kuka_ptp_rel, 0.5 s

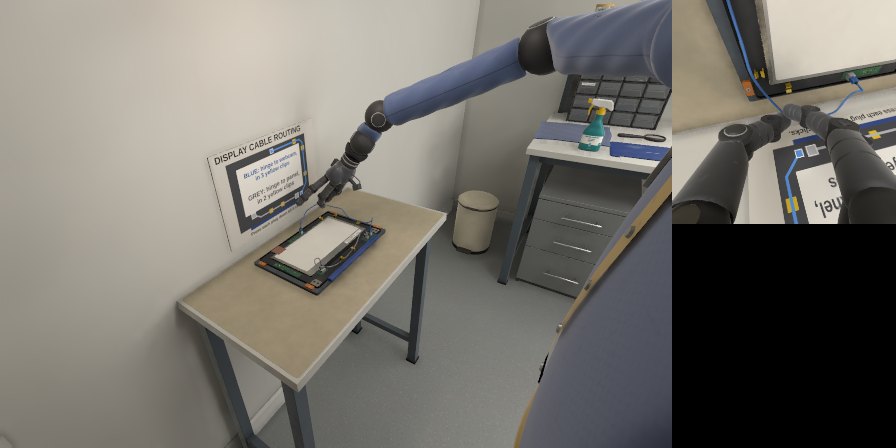R joints 83 52 -108 82 -33 -4 31, 973 -396 899, 50 24 -83, -4 97 25, 32, tips 0 -2 177, 15 8 176, -15 97 175. Torso joints 827. Base. Camera 164 330 1468, 61 -59 -52, -72 -70 -5

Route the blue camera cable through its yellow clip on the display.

PTP_REL {A1 -1.45, A2 0.01, A3 -0.41, A4 -0.26, A5 2.68, A6 -3.09, A7 3.77}
GRIP(17.0)
SET_torso({t1 2.1})
